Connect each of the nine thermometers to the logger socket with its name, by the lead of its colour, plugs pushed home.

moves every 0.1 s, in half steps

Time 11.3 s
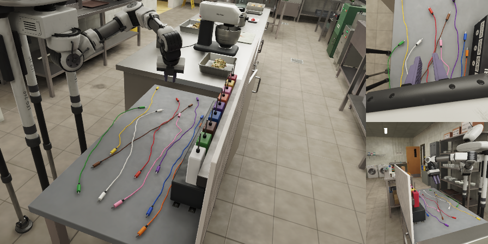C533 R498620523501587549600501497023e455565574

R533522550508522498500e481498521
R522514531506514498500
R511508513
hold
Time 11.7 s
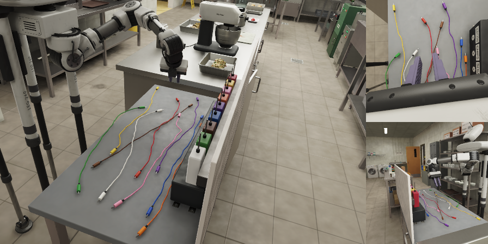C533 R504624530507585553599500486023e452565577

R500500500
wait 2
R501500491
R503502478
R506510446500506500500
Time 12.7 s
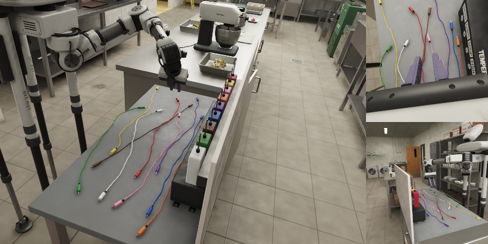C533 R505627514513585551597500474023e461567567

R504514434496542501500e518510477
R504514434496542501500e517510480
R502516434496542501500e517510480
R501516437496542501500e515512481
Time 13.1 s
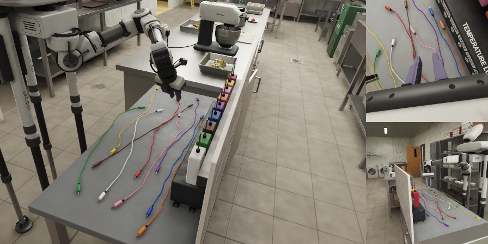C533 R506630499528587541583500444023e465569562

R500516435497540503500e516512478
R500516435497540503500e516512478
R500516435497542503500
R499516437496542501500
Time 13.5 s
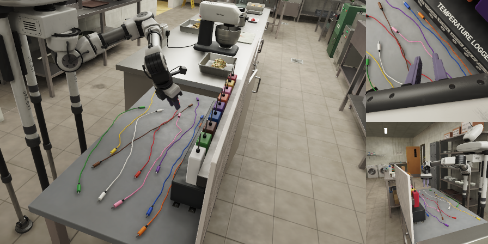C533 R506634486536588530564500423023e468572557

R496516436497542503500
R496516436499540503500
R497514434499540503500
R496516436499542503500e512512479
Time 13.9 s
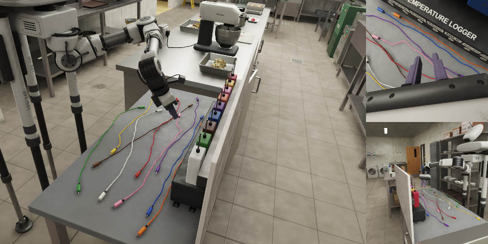C533 R505637473541589518539501408023e471576553

R496516436497542503500e512512477
R494516437497542503500e512514477
R494516435499542504500e513516475
R494518435499542504500
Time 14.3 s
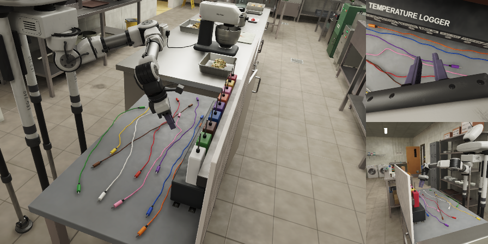C533 R504640460542590505511500401023e474578548

R494518435499540504500
R494516437499540503500
R492516435501540502500
R492516435501542502500
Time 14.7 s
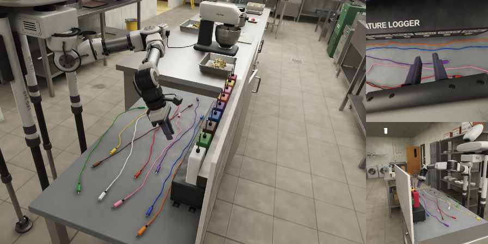C533 R503643447540591493483500402023e476583542

R492516435501542504500e510516467
R492518437499542504500e509516470
R490516438501540504500
R490518436501540502500
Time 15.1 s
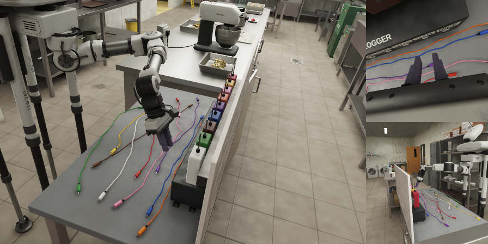C533 R501647435534593483455500411023e478586535

R490518436501542502500
R490518438501542504500
R490516438503542503500
R490516436503540501500e504516455
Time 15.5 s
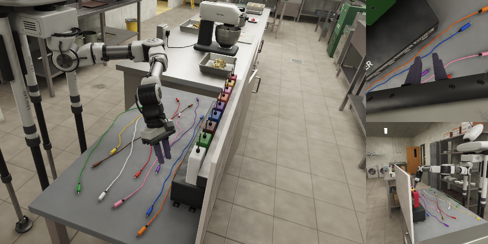C533 R499650423527593476434500425023e480591527

R488518437503540501500e503518451
R488518437503540501500e501518451
R489518439503542503500e500520448
R490518438503542501500
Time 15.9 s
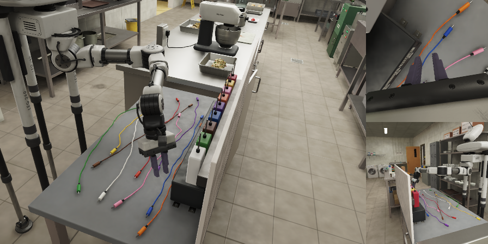C533 R496654409517594472414500450023e480595517

R490520438503542501500
R489520439503540501500
R489520439503540501500
R488516449502532499500
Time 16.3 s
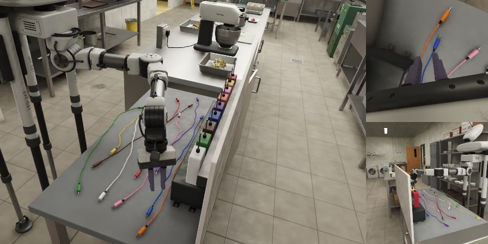C533 R494658397507595470403500476023e479600505

R493510471501518497500
R498502492499506498500
hold
hold
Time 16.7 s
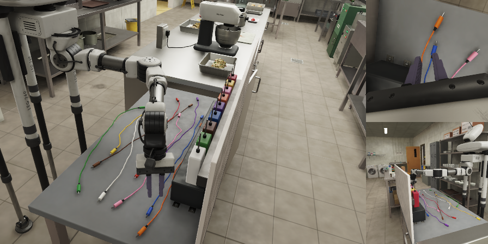C533 R493659393505595470401500485023e478601501

hold
R492496494496500499500
R482490489491500499500
R464480478482502497500
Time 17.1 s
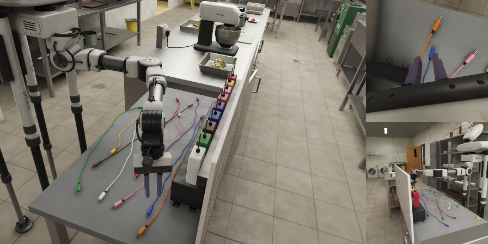C533 R491658392506594466401501484023e479602502

R448474470474504498500
R438470463470504497500
R437468461467504496500
R435466460467504496500
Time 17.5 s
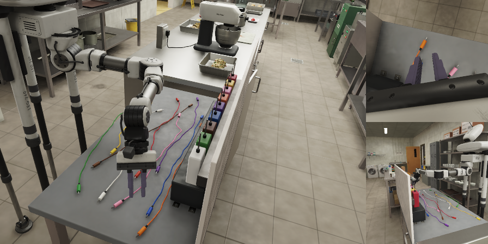C533 R478652384507584447401500487023e479604506

R437468461467504496500
R441470467470504497500
R448476470474504498500
R464482478480502498500
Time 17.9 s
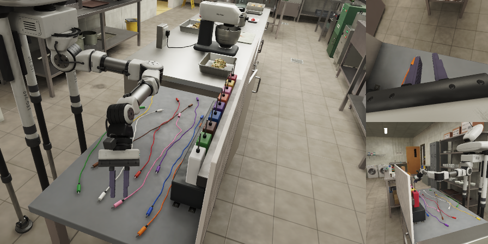C533 R467646378507572431401500489023e480608508

R477488487487502498500e499504498
R489494493
hold
hold
R500500500
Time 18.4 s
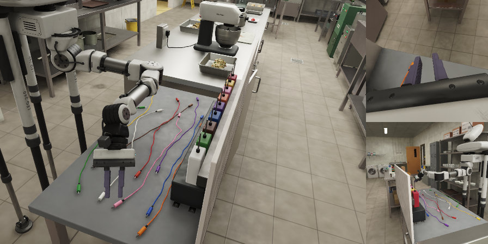C533 R465645377507569428401500490023e480608508

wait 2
R504496494496498499500
R512488486491496499500
R520478477485494499500e499502498
R527466466478494497500e499498498
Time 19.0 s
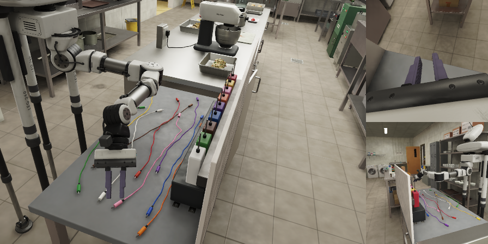C533 R467643374509565425401500488023e480609508

R533456458473494494500e499494492
R535446451467494494500e498500488
R536434448462494493500e498500488
R534422449456498493500e498504492
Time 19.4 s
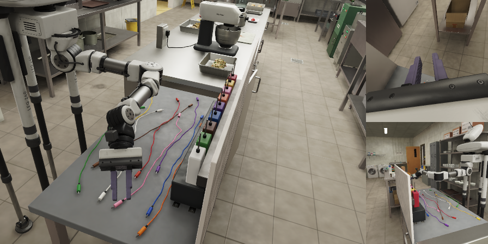C533 R473634366514550415401500484023e479608506

R526418452454502494500e498508492
R519416454453508492500e498504486
R505418456456514489500e496506482
R491422465458522488500e496506482
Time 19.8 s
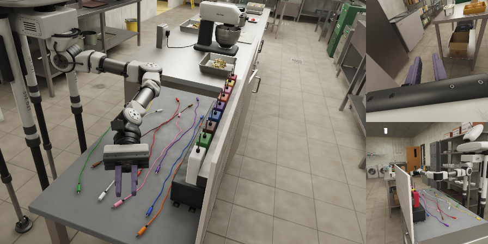C533 R478616355512517402401501488023e479608503

R476430472465530488500e496508487
R464452480472536486500e496510487
R456472487482540485500
R448500496493542483500
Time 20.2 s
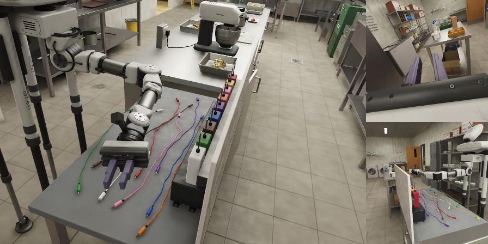C533 R472605351490497401401509510023e478608500

R448524502505542482500
R452552507517542480500
R465574515527540481500
R478592524538534479500e494480481
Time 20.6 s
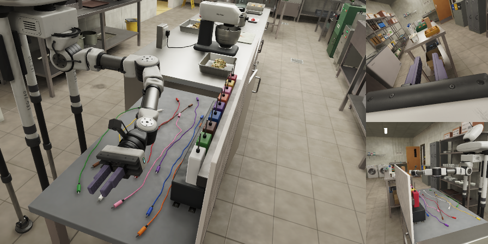C533 R462614352462509408410519539023e477597496

R493606532546526479500e499544490
R512620538554518478500
R531626545560512477500
R541610550558506477500
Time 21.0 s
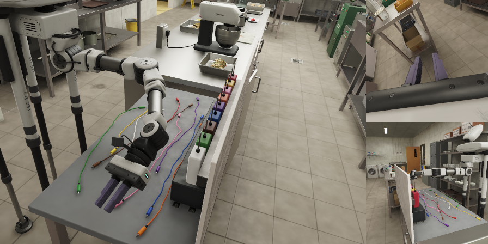C533 R464636359453544423420515558023e476598493

R549598554555498480500e498524488
R556590556553494481500
R564584555549488482500
R558564551544488481500
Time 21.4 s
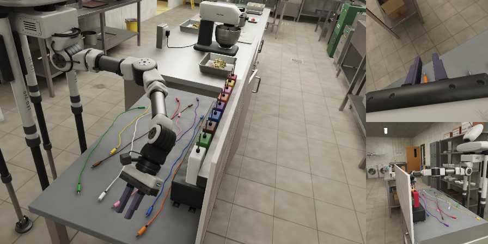C533 R474654369462573443419504559023e475599491

R548546545537488484500
R542536539529490486500
R533528531520492489500
R521516520513494494500
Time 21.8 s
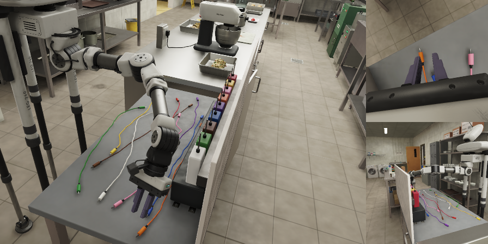C533 R483662377474587458415500553023e474594488

R509506510507496496500
Re511578513
Re507638517
R507504502
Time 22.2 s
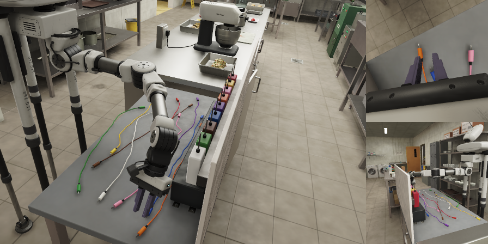C533 R483663378476588460415500552023e475606490

hold
R500498500500500500500
R500506494502502499500
R505518488504504499500
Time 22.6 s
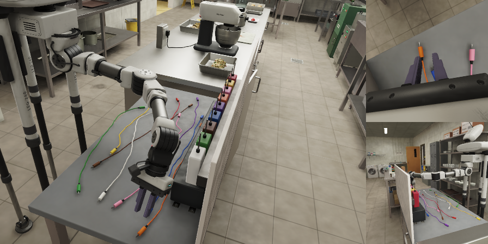C533 R484663378476588460415500552023e474610489

R509532476507506496500
R512540471509506495500
R507542475507506496500
R503536484
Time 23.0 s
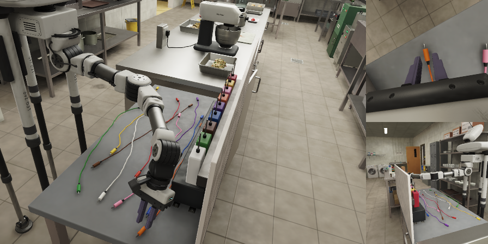C533 R486670374477591465417500555023e469612479

R500526494
R499516496
R499510498
R499504498
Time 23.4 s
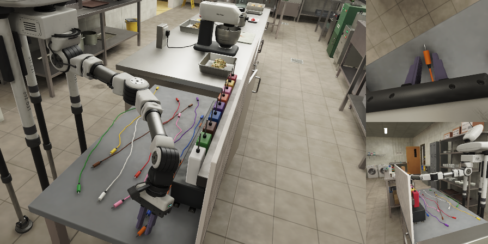C533 R486675372477591466417500556023e468614477

hold
R500500500500500500477
hold
hold
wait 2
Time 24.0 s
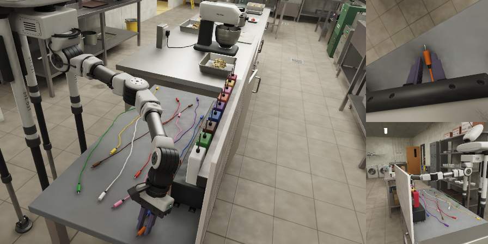C533 R486675372477591466417500556019e468614477

hold
hold
hold
R498490501
R497478503
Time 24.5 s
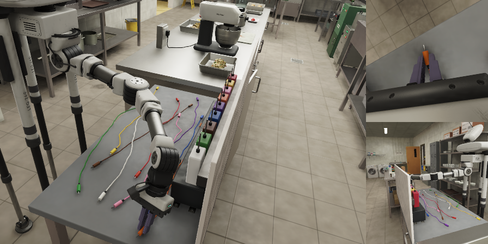C533 R486674372477591466417500556010e468614477

R490454507
R482434516
R469416527
R459408536
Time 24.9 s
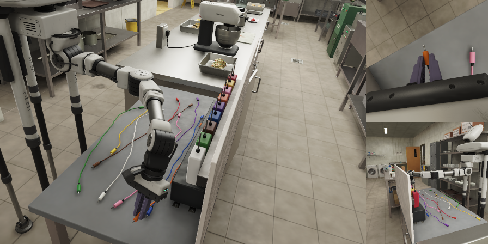C533 R481660376477591466417500556010e472608483

R450406541
R445406545
R441410546
R441412546
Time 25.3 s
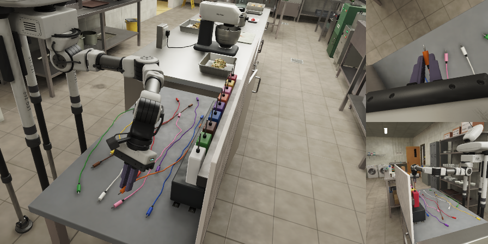C533 R470642385477591466417500556010e476598494

R440412549
R440412549
R438414549
R438414549
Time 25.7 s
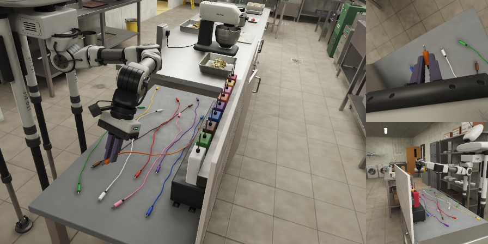C533 R458625395477591466417500556010e478588504

R439416551
R439414551500500500500
R437416552
R436416550
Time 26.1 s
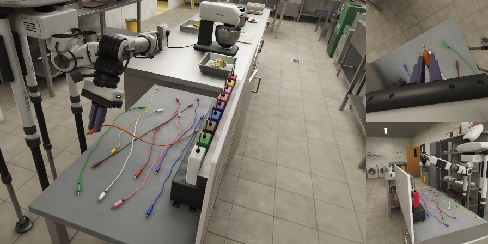C533 R446608406478591466417501556010e477578512

R436416550
R438418549
R443426546
R452436541
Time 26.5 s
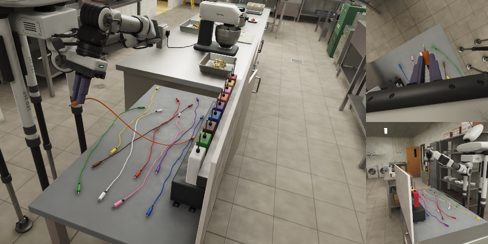C533 R435593415478591466417500556010e474569517

R465454528e496482506
R476470518e501498497
Re503504495
hold
